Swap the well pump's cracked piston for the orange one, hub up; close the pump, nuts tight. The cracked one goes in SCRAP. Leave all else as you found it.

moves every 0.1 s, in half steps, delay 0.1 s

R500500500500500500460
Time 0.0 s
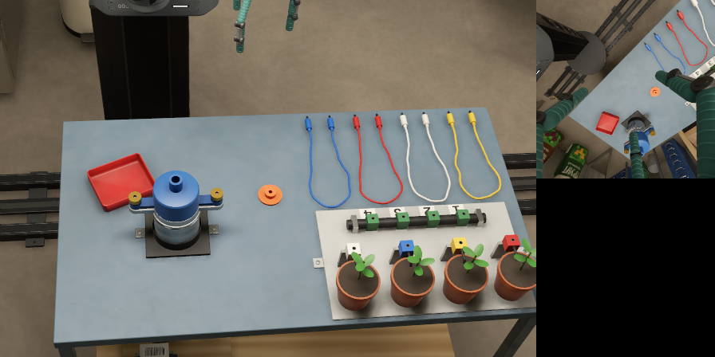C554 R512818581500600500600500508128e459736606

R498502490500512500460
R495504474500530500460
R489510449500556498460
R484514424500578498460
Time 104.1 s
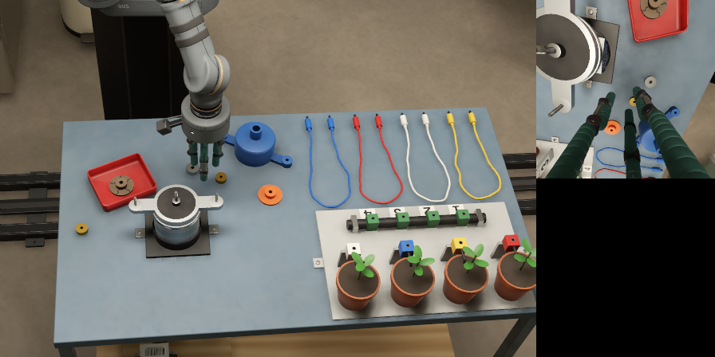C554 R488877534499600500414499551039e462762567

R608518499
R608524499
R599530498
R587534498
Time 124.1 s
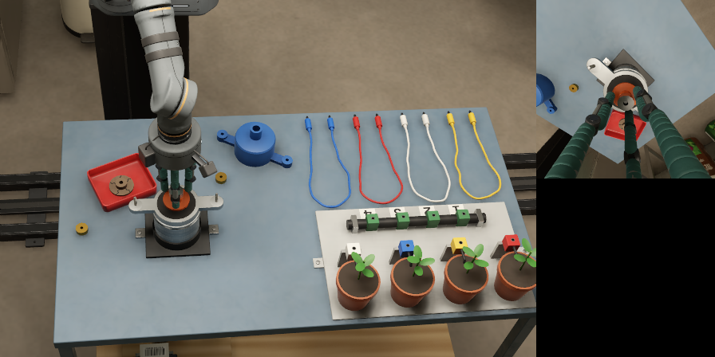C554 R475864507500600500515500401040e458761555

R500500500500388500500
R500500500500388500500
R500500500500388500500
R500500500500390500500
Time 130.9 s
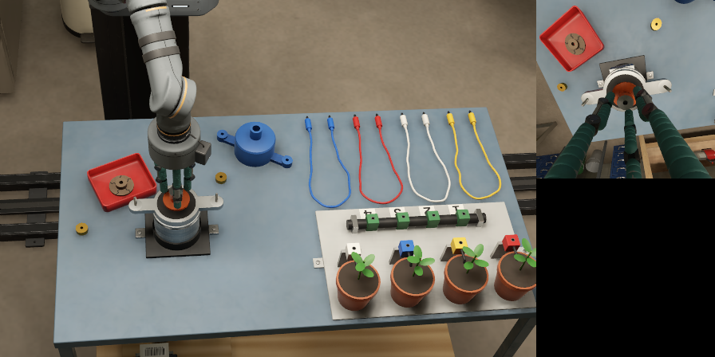C554 R475864507500600500570500571040e455763556

R500500500500380500500
R500500500500388500481
R500500500500430500500
R500500500500474500500
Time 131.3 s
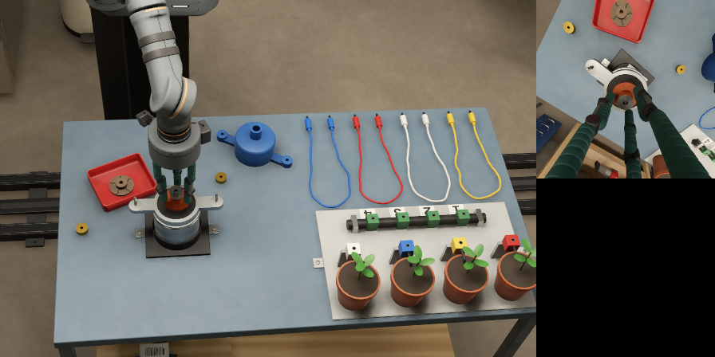C554 R475864507500600500494500600039e454764556

hold
hold
hold
hold
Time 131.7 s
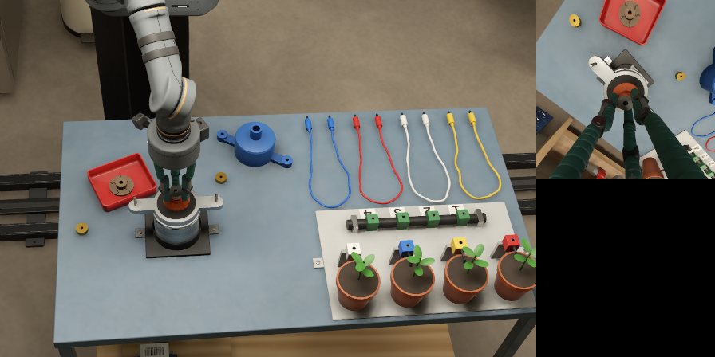C554 R475864507500600500490500599028e454764556

R502500500500502500492
R502500500500510500500
R502500500500550500500
R502500500500594500500e498504500
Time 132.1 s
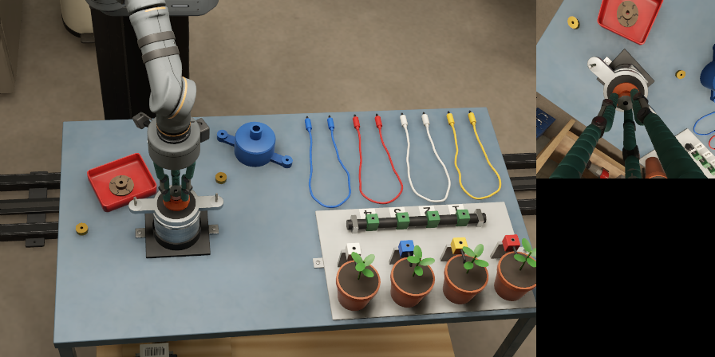C554 R475864507500600500497500600027e454764556

R502500500500616500500
R502500500500620498500
R502500498500620498500
R502500498500620498500
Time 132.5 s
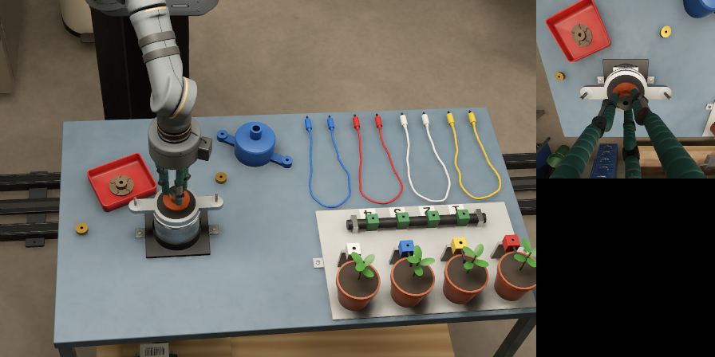C554 R475864507500600500573500568027e454764556

R502500498500620498500
R502500498500620498500
R502500498500620498500
R500500498500620498500
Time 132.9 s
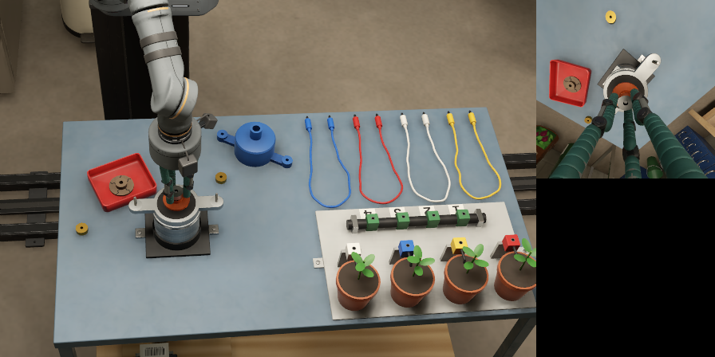C554 R475864507499600500599501485027e456763555

R500500498500622498500
R500500500500622498500
R500500500500620498500
R500500500500620498500
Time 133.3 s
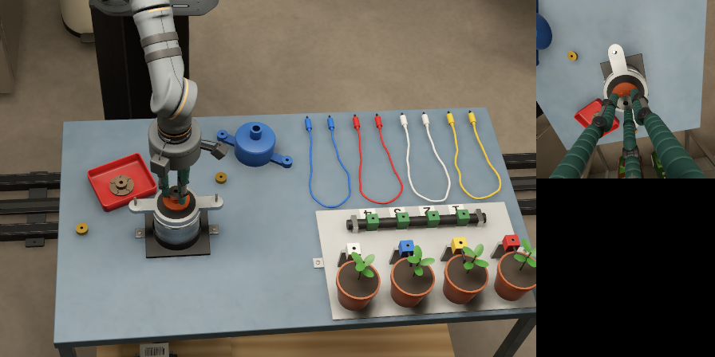C554 R475864507500600500550500413027e457762555

R500500500500620500500
R500500500500622500500
R500500500500620498500e500498500
R500500500500622498500
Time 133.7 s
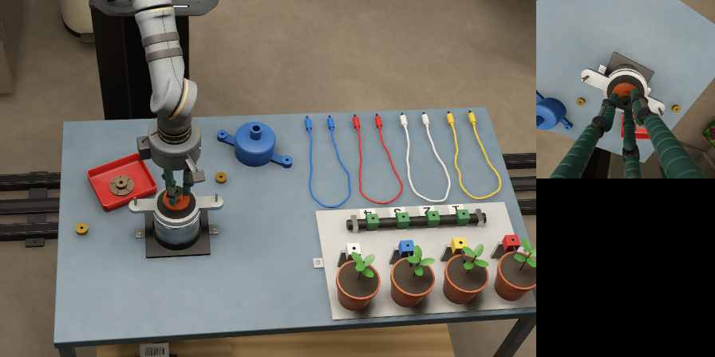C554 R475864507500600500463500407027e458761555

R500500500500620500500
R500500500500612500500
R500500500500570500500
R500500500500526500500
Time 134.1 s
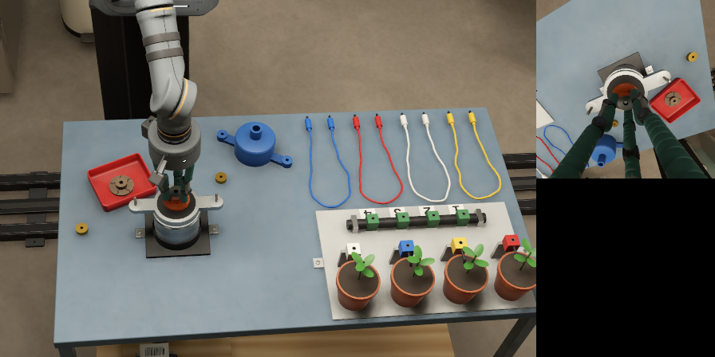C554 R475864507500600500407500464027e459761555

hold
hold
R500500500500500500513
hold
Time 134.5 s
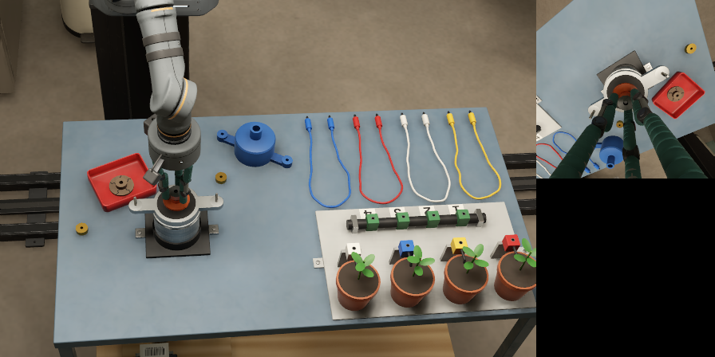C554 R475864507500600500405500469027e459760555

hold
hold
R500500500500492500500
R500500500500452500500
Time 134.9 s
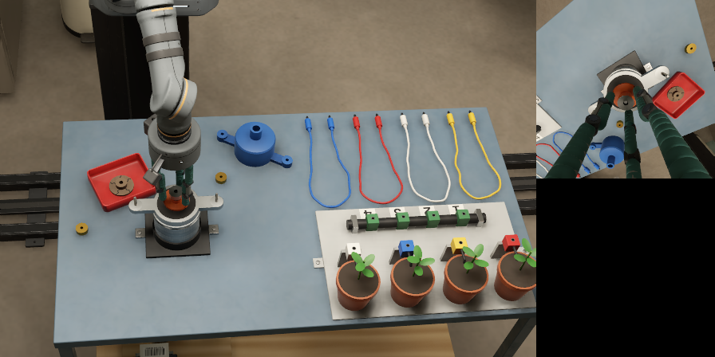C554 R475864507500600500405500468041e459760555

R500500500500410500500
R500500500500388500500
R500500500500384500500
R500500500500384500500
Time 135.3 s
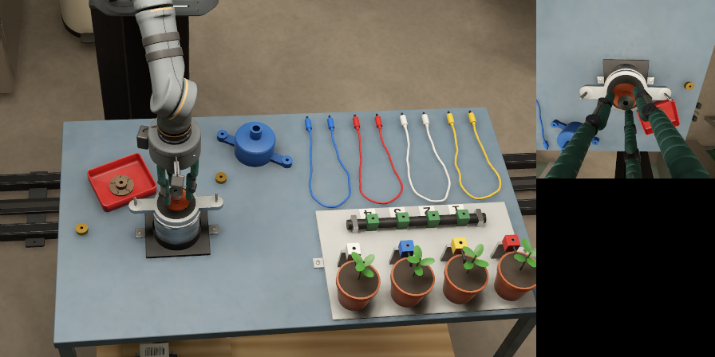C554 R475864507500600500444500417040e459761555

R502500500500384500500
R500500500500384500500
R500500500500386500500
R500500500500386500500
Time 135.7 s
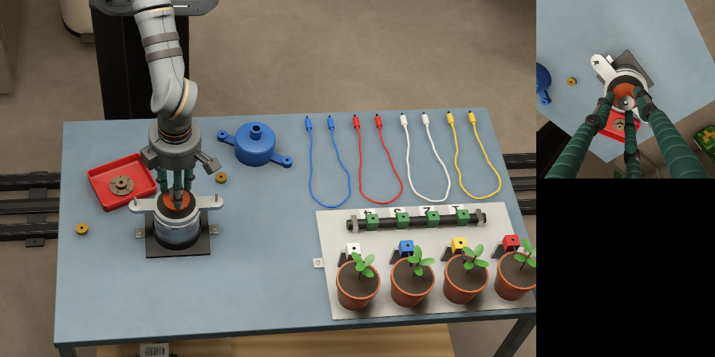C554 R475864507500600500527500404040e458761555

R500500500500386500500
R498500500500386500500
R500500500500384500500e488508500
R500500500500386500500
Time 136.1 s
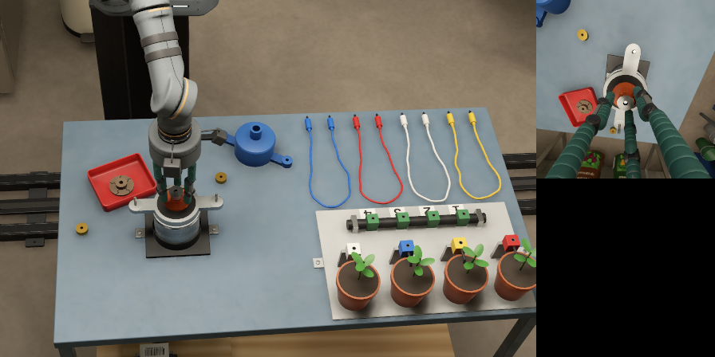C554 R475864507500600500591500457040e457762555

R500500500500384500500
R500500500500384500500
R502500500500386500500
R500500500500384500500
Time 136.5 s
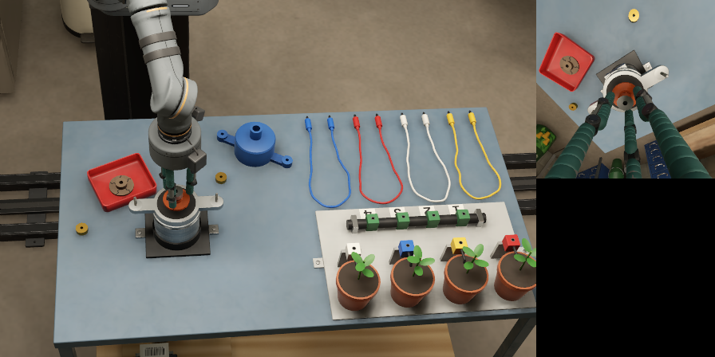C554 R475864507500600500591500541040e455763556

R500500500500386500500
R500500500500386500500
R500500500500386502500
R500500500500384502500
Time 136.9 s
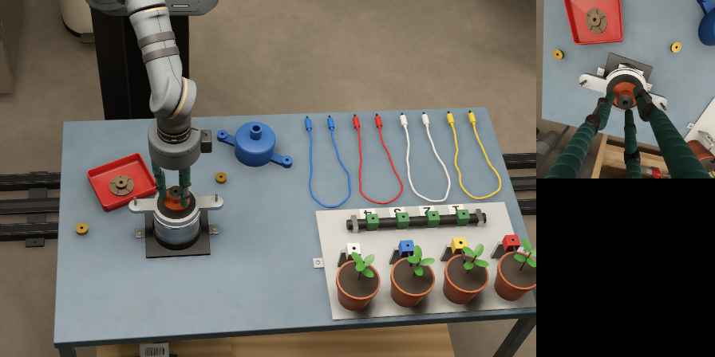C554 R475864507500600500539500592040e454764556

R500500500500392500481
R500500500500434500500
R500500500500476500500
hold
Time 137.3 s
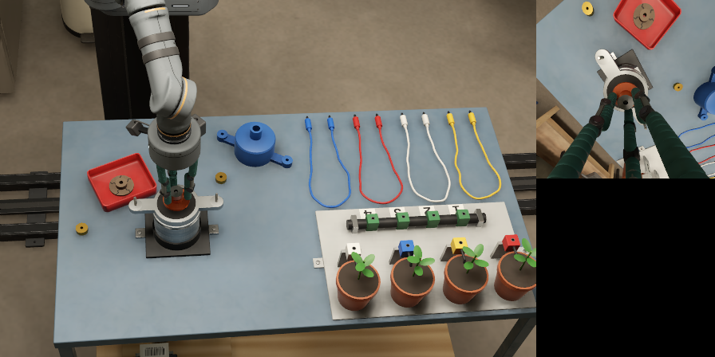C554 R475864507500600500467500595030e454764556

hold
hold
hold
R502500500500500500492
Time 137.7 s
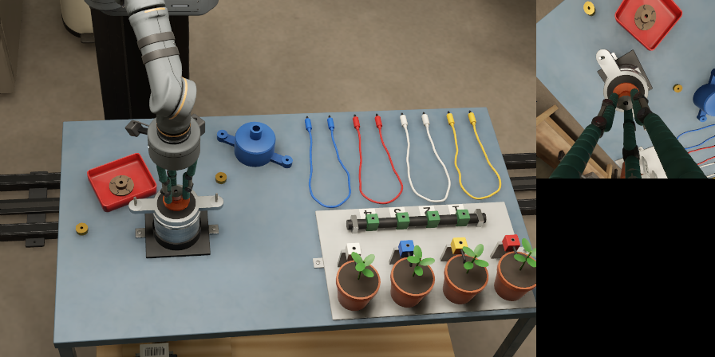C554 R475864507500600500467500594028e454764556

R502500500500508500500
R502500500500550500500
R502500500500596500500
R502500500500616500500
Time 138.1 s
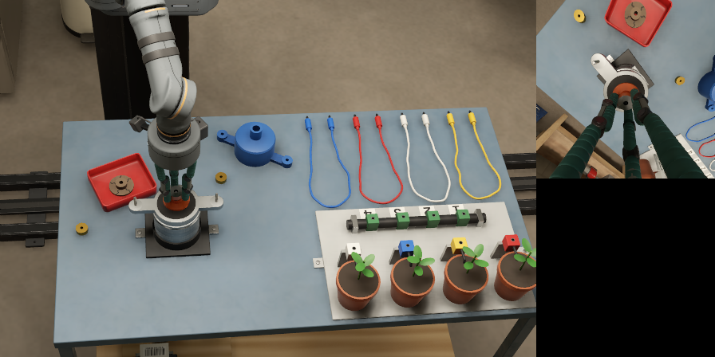C554 R475864507500600500482500598027e454764555

R502500500500620498500
R502500500500622498500e498502500
R502500500500622498500
R502500500500622498500
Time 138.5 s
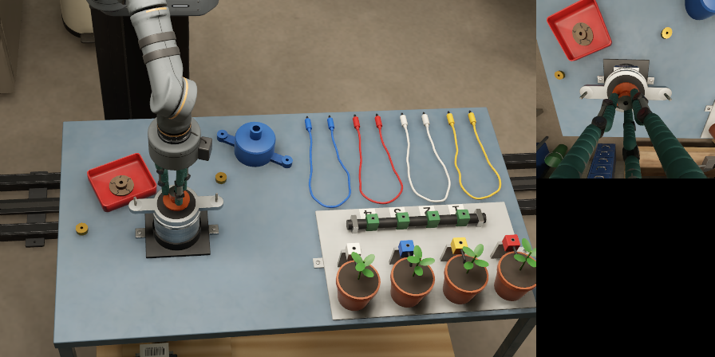C554 R475864507499600500572500569027e455764556

R502500498500620498500
R502500498500622498500
R502500498500620498500
R502500498500620498500
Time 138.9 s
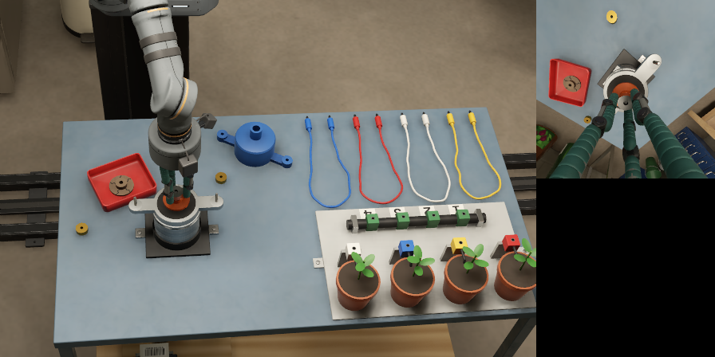C554 R475864507499600500599501486027e456763555

R502500498500622498500
R500500498500620498500
R500500498500620498500
R500500498500620498500
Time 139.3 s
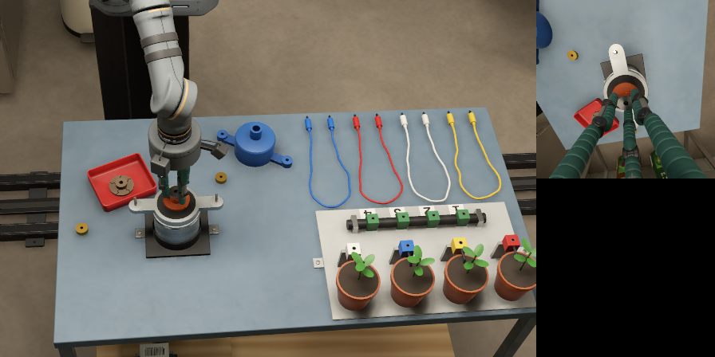C554 R475864507500600500560501420027e457762555

R500500500500620500500
R500500500500620500500e500498500
R500500500500620500500
R500500500500620500500
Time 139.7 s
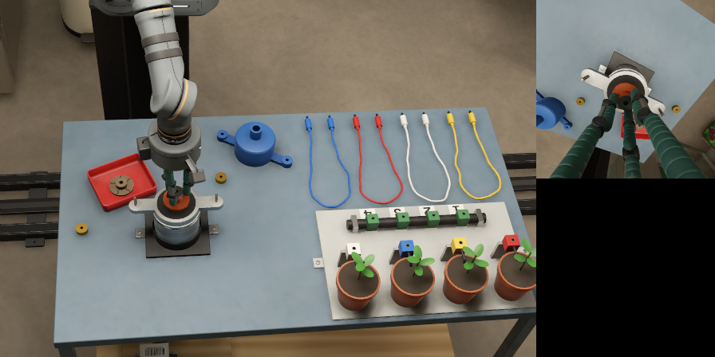C554 R475864507500600500465500406027e458761555

R500502500500614500500
R500502500500576500500
hold
hold
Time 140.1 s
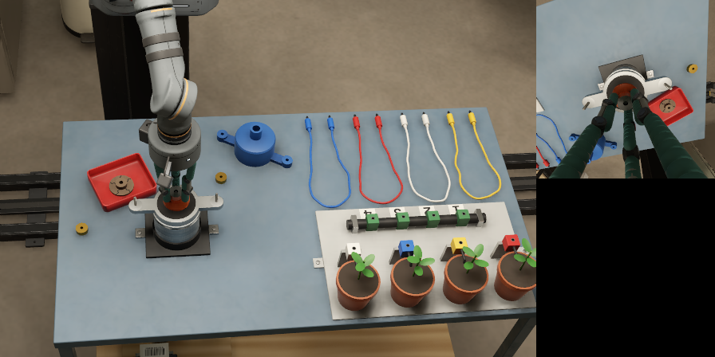C554 R475864507500600500417500445028e459761555

hold
R502500500500504500513
hold
hold
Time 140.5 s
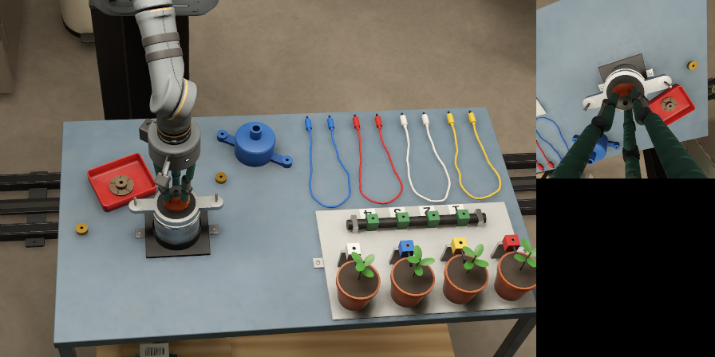C554 R475864507500600500415500447031e459761555

hold
hold
hold
R500496500
R500488500
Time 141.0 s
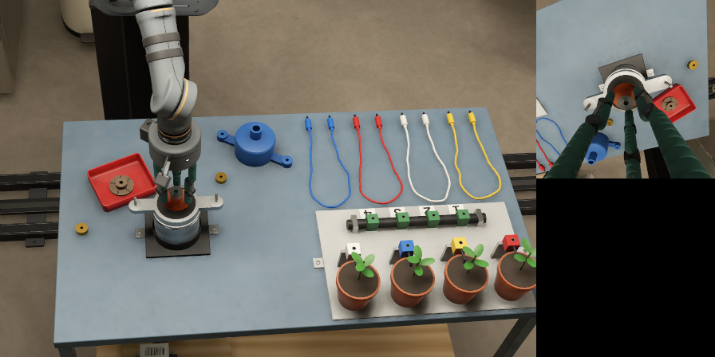C554 R475864507500600500415500448041e459761555

R500476500500488500500
R500464500500470500500
R503462508500446500504
R514466522500422500500
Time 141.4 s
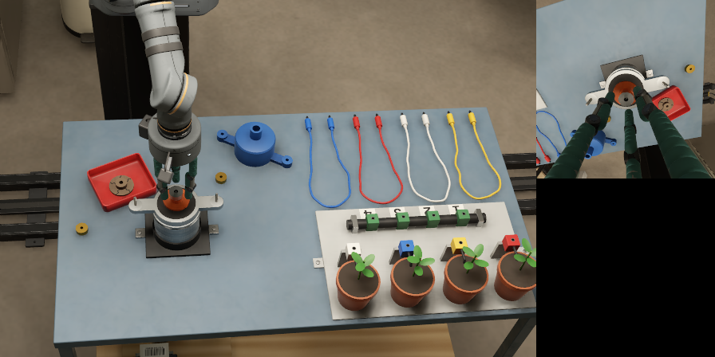C554 R475859507500600500421500439041e458759557

R530476543500406500500
R547486567500402500500
R558496583500404500500
R563502590500404502500
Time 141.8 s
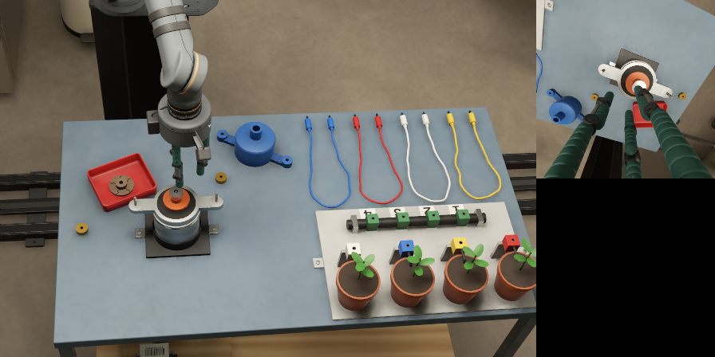C554 R481854515500600499474500403045e459753564

R563510592500402502500
R565516592502402500500
R563520592502404500500
R561524591502404500500e528500533
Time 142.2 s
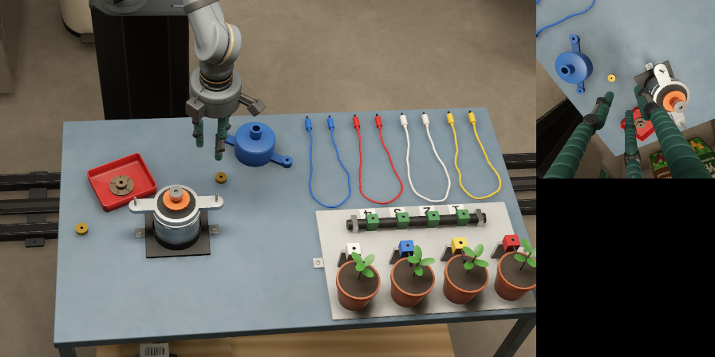C554 R495855535500600499545499411045e465748574

R563530588502404500500
R560536587502404500500
R558544583502402500500
R552554574502402500500
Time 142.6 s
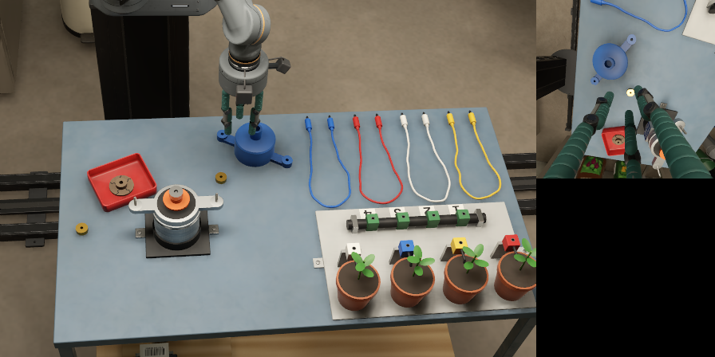C554 R506861552500600499589500455045e474749582

R538554552500414500500
R519544529500434500500
R508528511502460498500
R501514504502482498500
